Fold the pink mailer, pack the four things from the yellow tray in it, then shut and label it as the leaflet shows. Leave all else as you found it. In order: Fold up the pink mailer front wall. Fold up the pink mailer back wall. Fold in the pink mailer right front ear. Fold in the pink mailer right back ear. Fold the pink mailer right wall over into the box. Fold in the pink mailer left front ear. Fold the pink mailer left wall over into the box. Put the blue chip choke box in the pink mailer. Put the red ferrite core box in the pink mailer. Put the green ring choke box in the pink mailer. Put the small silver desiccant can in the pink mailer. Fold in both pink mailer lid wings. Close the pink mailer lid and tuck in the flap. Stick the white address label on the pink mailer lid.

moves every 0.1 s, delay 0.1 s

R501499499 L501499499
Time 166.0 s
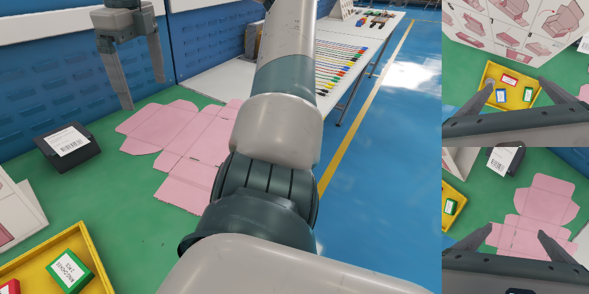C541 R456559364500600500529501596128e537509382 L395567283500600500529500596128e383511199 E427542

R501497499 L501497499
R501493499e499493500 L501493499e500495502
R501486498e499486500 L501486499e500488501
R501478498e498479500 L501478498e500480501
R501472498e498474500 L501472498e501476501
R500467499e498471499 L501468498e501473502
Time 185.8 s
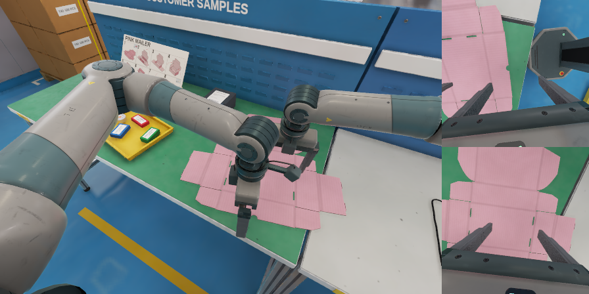C545 R548633361504599516597500475128e618553308 L516633321500600500480500402128e439558355 E514545

hold
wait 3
R499499498
R499498498
hold
hold
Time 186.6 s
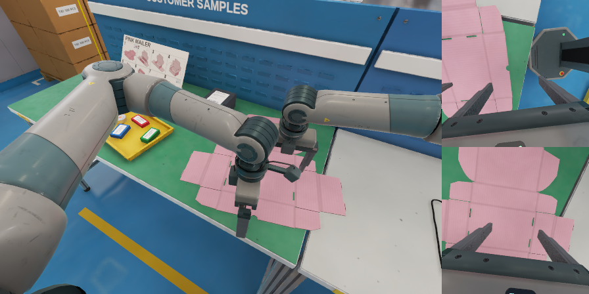C545 R547633361504599516597500475128e618553308 L516633321500600500480500402128e439558355 E514545

hold
R500511499501500500488 L500514499500500500460
R500523499 L500528499500500500460
R500533498 L499538499500500500460
R500531499 L499536500500500500460
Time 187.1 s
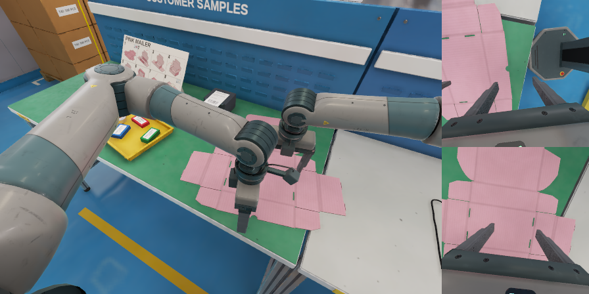C545 R548637361504598517597500475116e617557308 L516639321500600500480500402088e439563355 E514545

R500522499 L499525499500500500460
L500512498500500500460
R499502499 L500503499501500500460
L500499499501500500487
hold
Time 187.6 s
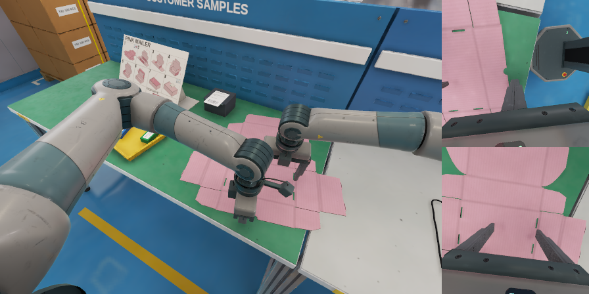C545 R548645361504598517597500475116e617560308 L516647321500600500480500402000e439568354 E514545

L500499499
hold
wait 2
R500506500500501500500
R500512500 L499500499
R500516500 L500505500
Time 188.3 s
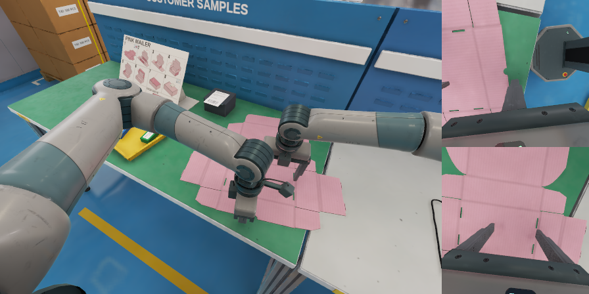C545 R548646361504598517597500474116e617561308 L516647321500600500480500402000e440568354 E514545

R500514500 L500511501500501499500
R500513499 L500513500
R500513499 L500511500
R500513499 L501506503500500500500
R500516499 L502503508
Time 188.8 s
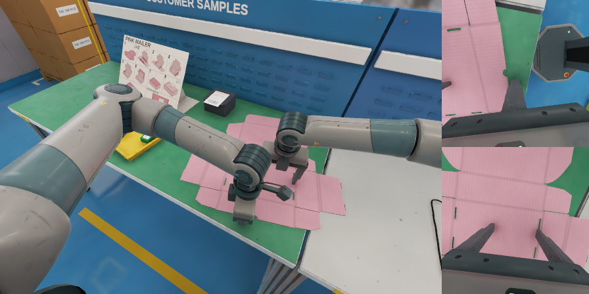C545 R548650362504598517597500474116e616564309 L516651321500600500479500402000e439571354 E514545

L502501510
L502500510499500499500
R500516499 L502497507498500492500
L501493505497500485500
R500516499500500500500 L501490504499500479500
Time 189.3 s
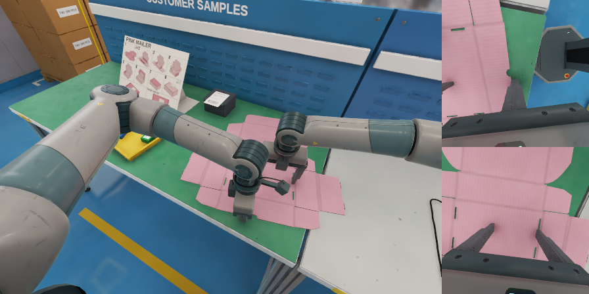C545 R548650363505598517597500474116e616565310 L517652324504600498479499402000e437571355 E514545

L501487504503501478500
L501487505508506483500
L501486506513510490500
L502486507517509495500
L503484509520505496500
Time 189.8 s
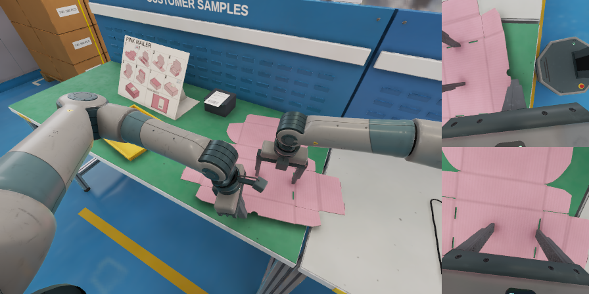C545 R548650363505598518596500474116e616564309 L517647326529596506471515405000e419574352 E514545

L505485511517500498500
L506487514513497501500
L505488518504496503500e512484506
L502488523496496503500
L497486531490497502500
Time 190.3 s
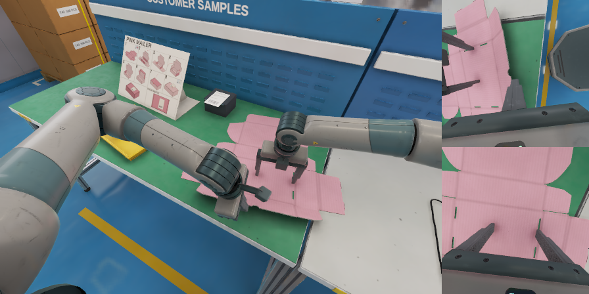C545 R548650364505598518596500473116e616564310 L518641330526595519473526407000e424569354 E514545

L492486536488498502500
L488487541486498503500
L487490543486499504500
L491497544487499502500
L496504542490500501500
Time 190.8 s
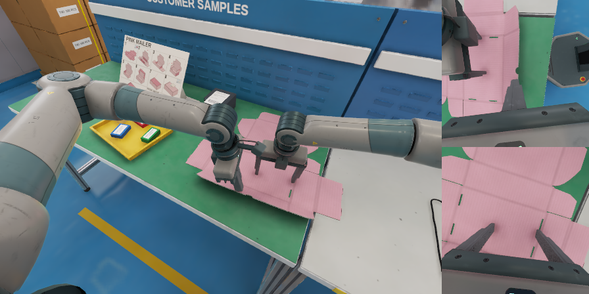C545 R548650364505598519596500472116e616564309 L514637344522598501474507404000e416562353 E514545

L501511535
L505516530
L506521523
L505522517
L503519510
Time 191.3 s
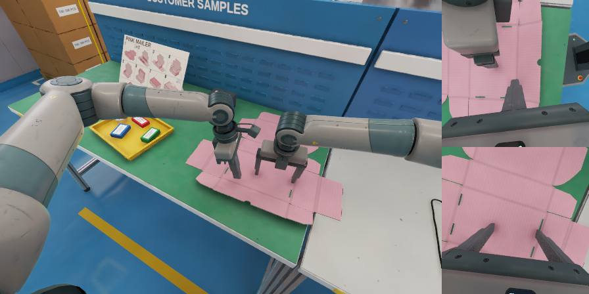C545 R548650363505598519596500472116e616564309 L515644358522597494474500403000e417566352 E514545

L502514506
L501508503
L501502500
L499488494
L497476487
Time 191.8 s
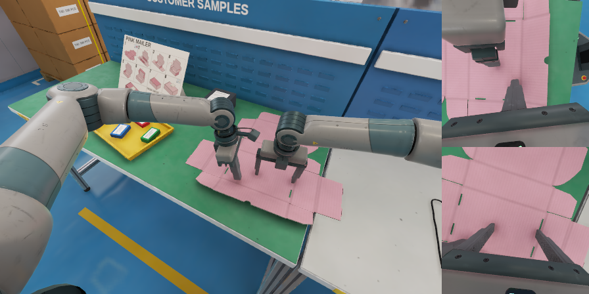C545 R548650363505598519596500472116e616564309 L515647359522597494474500403000e417568352 E514545

L494470480e491482500
L492473474e489484499
L489481469e488487498
R501515494 L488486468499498500500
R501509494 L490484476498492501500
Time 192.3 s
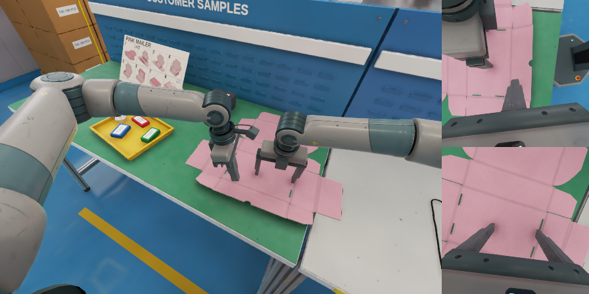C545 R548650363505598519596500473115e616564309 L512637350522597495474501403000e413562352 E514545

R500502492 L492477487498485502500
R497497482 L493473495498480503500
R494494471 L492473499498478504500
R491494460 L489478503497477503500
R488495453 L486484508497477503500
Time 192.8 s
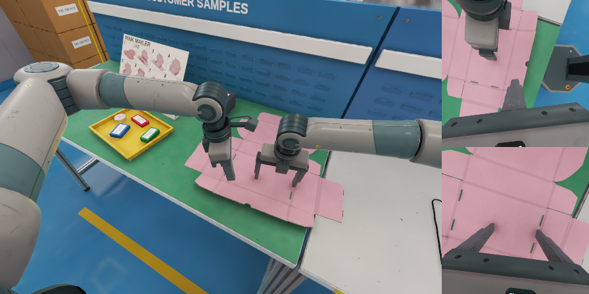C545 R546649354505598518597500474116e618563307 L507626345520598498502497400000e409555350 E514545

R487498449 L483491514498477503500
R487500449e502504498 L480496518498477504500
R488500453e501504499 L479500521498477504500
R489500459e498503501 L479501522498477504500
R491501466 L479502522498477503500
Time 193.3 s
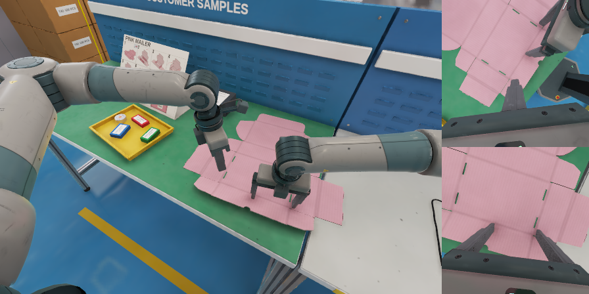C545 R540648334504598518597500474116e619565306 L499625353515599500536495407000e404553348 E514545

R493501474 L479502522498477503500
R497501483 L481503522498477503500
R499500492 L483505523499477504500e497498499
R503498508 L486508524499477504500
R507497523 L489510525499477503500
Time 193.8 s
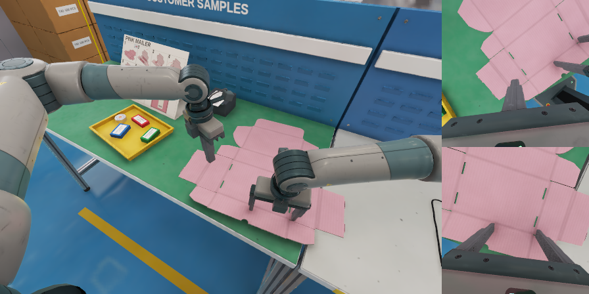C545 R539648328504598517597500474116e619565307 L491626363510600502566495425000e401553347 E514545

R510496537 L492513525498477503500
R512498543 L494515525498477503500
R511500541 L495516525498477503500
R510502535 L495516525499476504500
R506505521 L495515525499477504500
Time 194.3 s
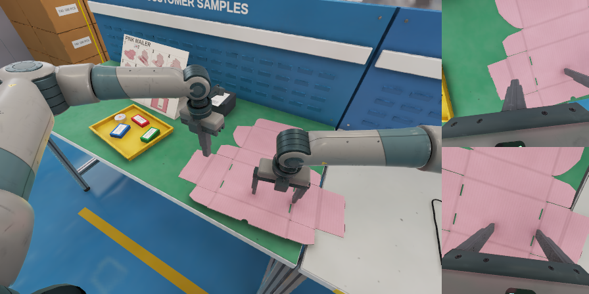C545 R543648345505599517597500474116e619563306 L488633375505600501588496453000e404556348 E514545

R503508510 L495516524499477503500
R501511502 L495520522499480503500
R501511500 L497525519499484502500e514511504
R500513499 L499529515
R501516499 L501528511
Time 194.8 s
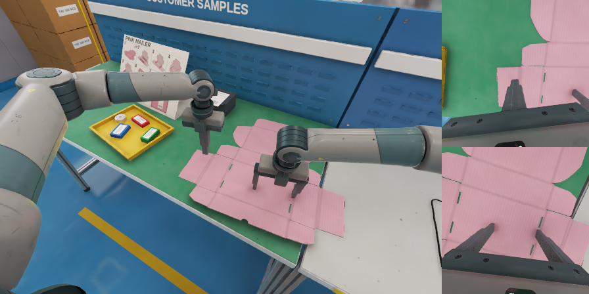C545 R544650348505598517597500474116e619565307 L486643385500600499598499478000e410560351 E514545

L501521506501499500500
hold
hold
hold
hold
hold
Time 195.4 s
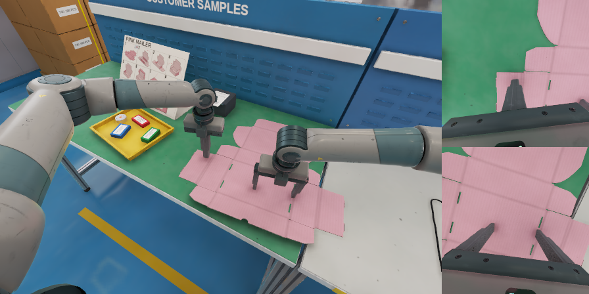C545 R544650349505598517597500474116e619565308 L486648387500600500598500479000e411563351 E514545

L501499501
L502500502
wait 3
R500516499
hold
R500515499 L500498499500501500500
R500509499 L500489495501507501500
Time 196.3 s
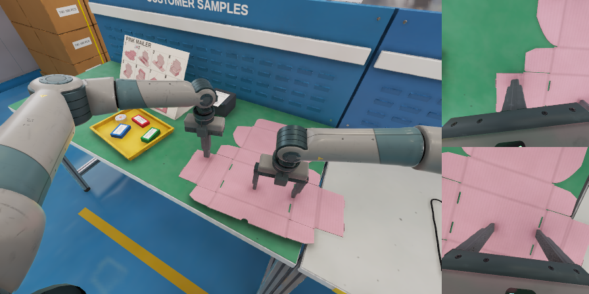C545 R544650349504598517597500474116e619565308 L487648387500600500598500479000e411563351 E514545

R500502499 L500479491502515501500
R500498499 L501473487502520501500
R501494499 L501472483502522501500
R501493502501504500500 L502477478502522502500
R502493506501509500500 L503482474503523502500
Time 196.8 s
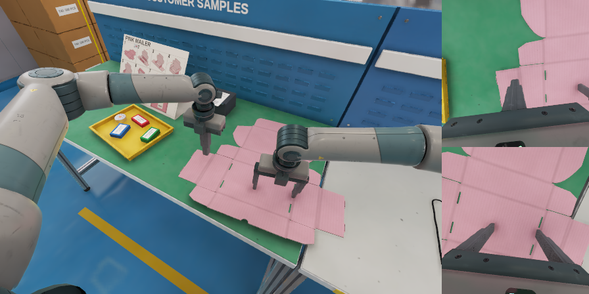C545 R544649347504599517597500474116e619564306 L487639381500600503590502457000e408558349 E514545

R502496509501512500500 L504489470503523502500e499490500
R502499510500512500500 L506495468503523501500
R501503507500508500500 L507498467502522501500
R501507503 L507500466502522501500
R500511500 L507499465502522502500
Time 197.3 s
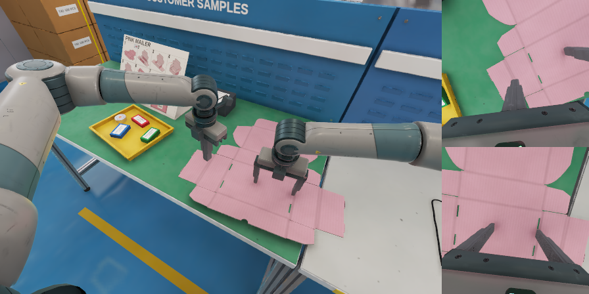C545 R545649351507598516592500460116e617565308 L489636369499600508570506429000e407555349 E514545

R500513499 L507499465502522502500
R500513498 L508500465503522502500
R500516498 L508501466502522501500
R500518498 L508501467502523501500
R500519498 L507500467502523501500
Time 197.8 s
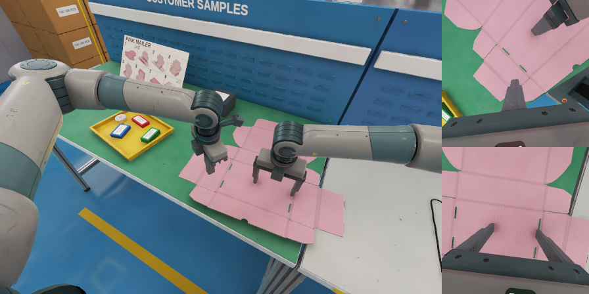C545 R545650353507598517592500460116e616566309 L492636355500599512543511410000e409555351 E514545

L507500467502523501500
R500520498 L507500467502522502500e510497504
L508500467502522502500e514495505
Re498509500 L508500467502522502500
L508500467503522501500
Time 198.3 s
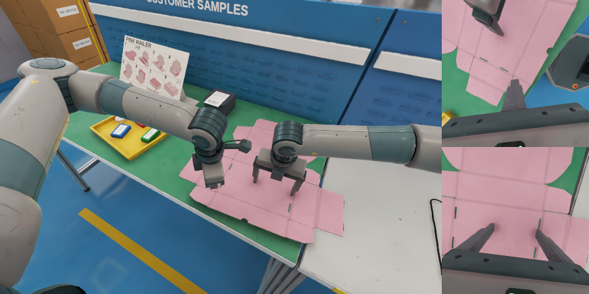C545 R545650353507598517592500460116e616565310 L495635341503599516510515402000e414554353 E514545

L507500467502522501500
L507500467502522501500
L507500468502523502500
L508502470503523502500
L510507473502521501500
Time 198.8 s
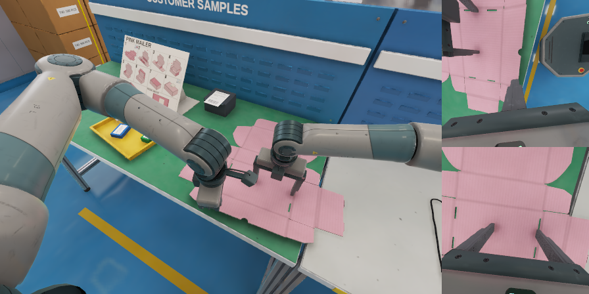C545 R545650353507598517592500460116e616565310 L498636326507598518477519405000e423554355 E514545

L515518478501515501500
L520527482500508500500
L521531488
L519528494500501500500
L514521503502500499500
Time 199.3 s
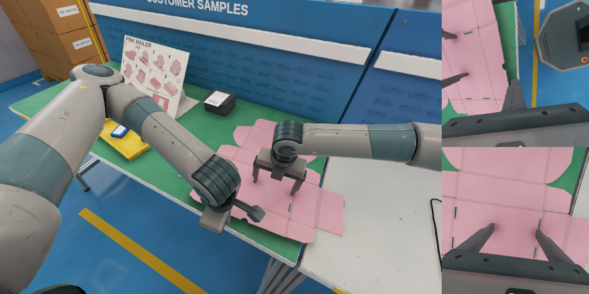C545 R545650353507598517592500460116e616565310 L504643318509598519461521410000e433561356 E514545

L509514509503500498500
L506506512503501496500
L505500511502501494500
L505494510502502491500
L505490509502502489500
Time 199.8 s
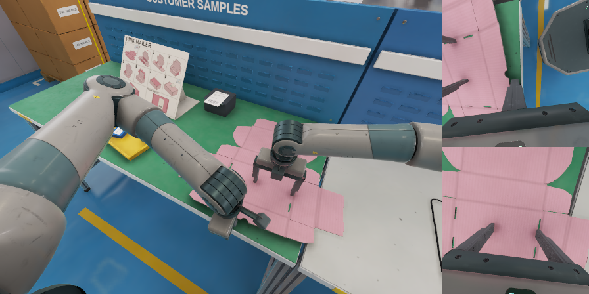C545 R545650353507598517592500460116e616565310 L509649321513597522461525411000e432567355 E514545

L507486511501503488500
L508484515499503489500
L506482520494503492500
R500520498 L503481525491502496500
L500482532489501500500
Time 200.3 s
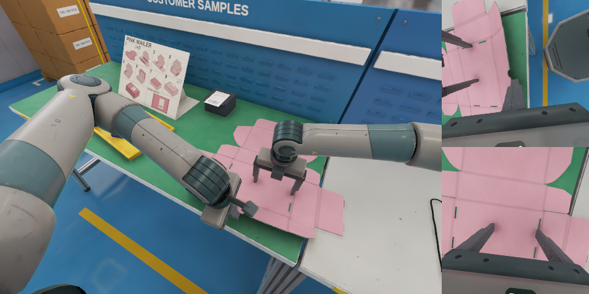C545 R545650354507598517591500459116e617565310 L511643325528594517461528412000e419562354 E514545

L495484538488500504500
Re500512498 L493487542487499506500e486471497
L493490544486499506500
L498496543487499504500
L502502542489499502500
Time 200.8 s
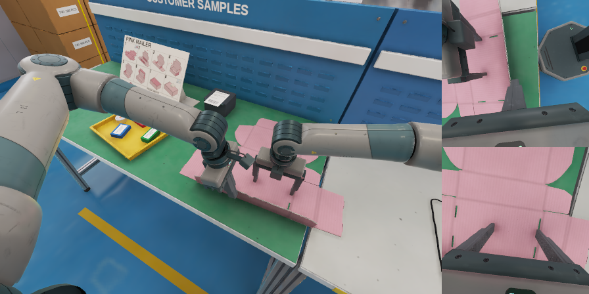C545 R545650354508598517591500458115e616565310 L509637338523597500459510409000e413552353 E514545

L506510538
L508517533
L508522525500500501500
L507524519
L505521514
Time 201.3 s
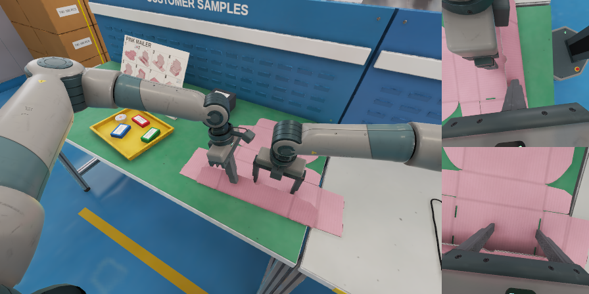C545 R545650354508598517591500458115e616565310 L512642353521597490459499409000e416556353 E514545

L503519511e506509501
L502516508e505505501
L501510506
L498495499
L495482493
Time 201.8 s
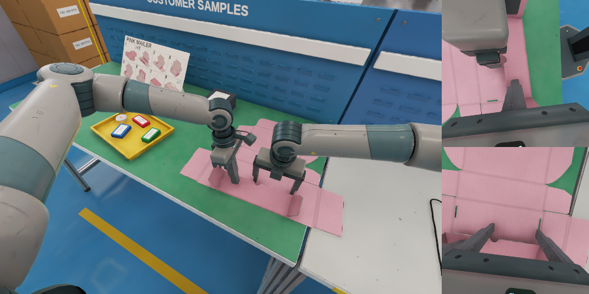C545 R545650354508598517591500458115e616565310 L513646355521597490459499409000e418558354 E514545

L490475484
L487474477
L484481471
L483486470500499500500
Re500511498 L486485478499492501500e486487495
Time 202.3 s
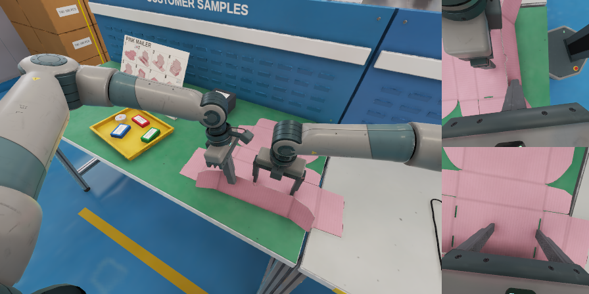C545 R545650353508598517591500458115e616565310 L508637346521597491459500409000e410552352 E514545

L490479488498484502500
L493474497498479503500
L494475501498477504500
L494479506498477504500
L494484511498477503500
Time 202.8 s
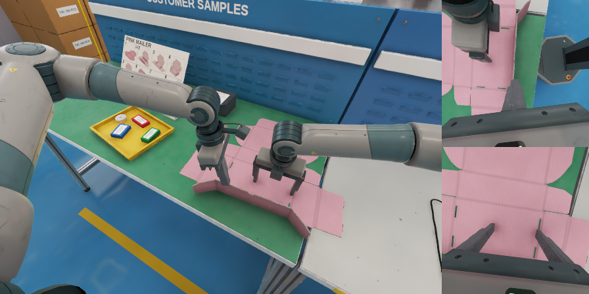C545 R545650353508598517591500458115e616565310 L503628343520598494484498401000e407545350 E514545

L493490518498477503500
L492495522498477503500
L492499526498476503500
L492500527498477503500
L492501529498477504500e500495500
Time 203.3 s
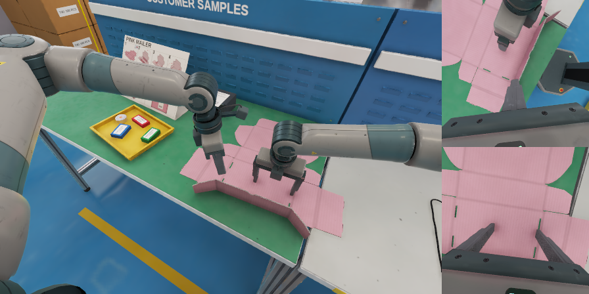C545 R545650353508598517591500458115e616565309 L500625351517599498519495402000e406543349 E514545

L492501529498477504500
L492501528499476504500
L492501528499476503500
L492502528499477503500
L492502528499477503500
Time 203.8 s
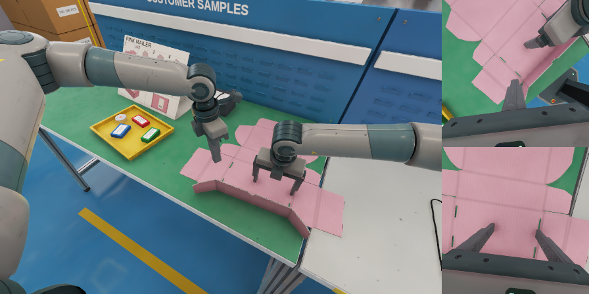C545 R545650353508598517591500458115e616565309 L496625363512599500552494415000e406542350 E514545

L491504526498477503500
L491506525498477503500
L490509524499477504500e505501502
L490511521499478504500e505502502
L493508515500484503500e505502502
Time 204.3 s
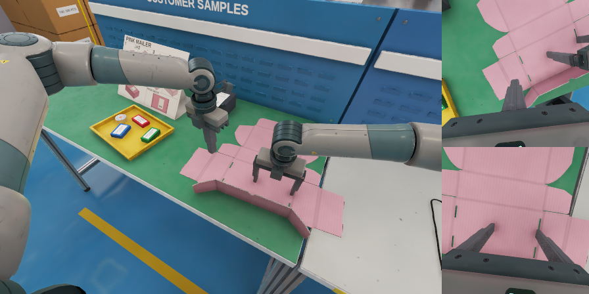C545 R545650353508598517591500458115e616565309 L492627374507600501578495438000e408543350 E514545

L496505508500492501500e503500501
Le500500500
L500500500
hold
R501518496 L500501501500499500500
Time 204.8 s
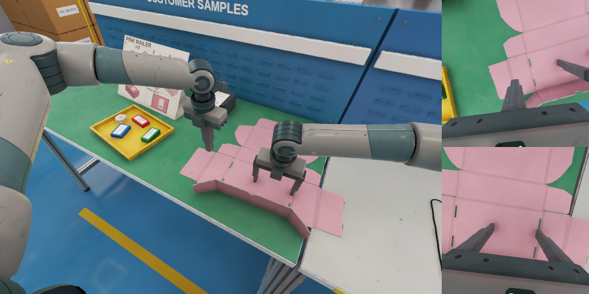C545 R545650353508598517591500458115e616565309 L491629377506600501584496446000e408543350 E514545

R501510496 L496506507499492501500
R501502496 L492512513499484502500
R501497496 L488516517498479503500
R501493495 L488517517499478503500
R498492494500495500500 L489520515499480503500
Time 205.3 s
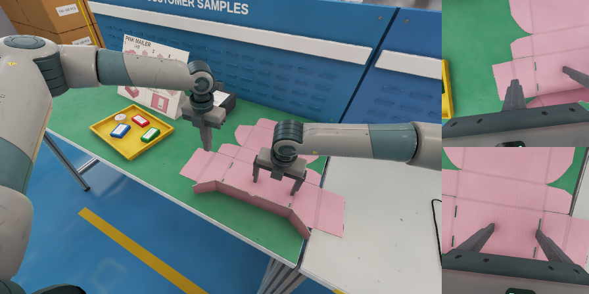C545 R545650352507598516591500459116e617564308 L487633381503600500593497462000e409545349 E514545

R496492491500491500500 L492525513499484502500
R494495490500487500500 L496529511500490501500e510517504
R494497490500487500500 L500529508500495501500e512516504
R496498493500491500500 L501521504e510512504
Le506507502
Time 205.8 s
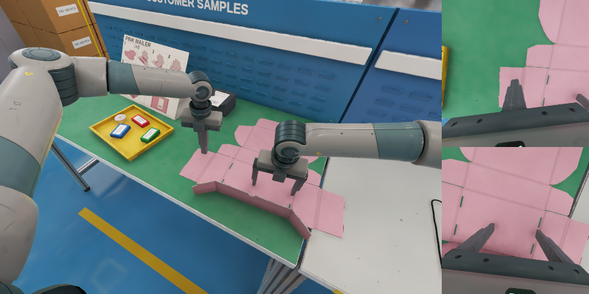C545 R543648349505598517596500471116e617563308 L485644386501600499598499480000e411550351 E514545

hold
hold
hold
hold
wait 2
L500500498
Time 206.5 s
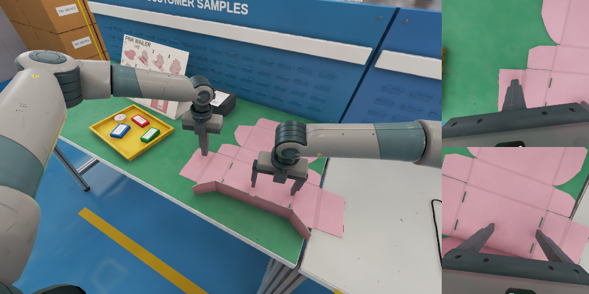C545 R543647348505598517597500475116e618562307 L485646386500600499598500480000e412551351 E514545

R501500499
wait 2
R500500499
hold
B501504496
B503516484
L500499499 B507532468
B510544456
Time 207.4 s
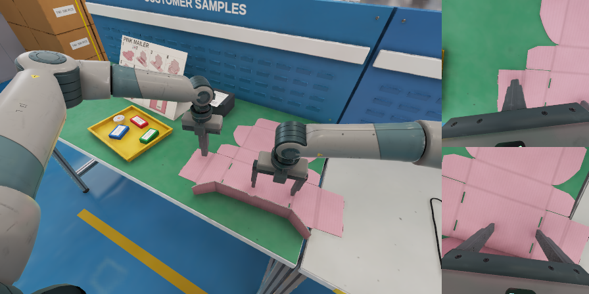C545 R542647348504598517597500475116e615562307 L484646387500600500598500480000e411552354 E514545

B512549452
B511545455
B508534465
B504517481
hold
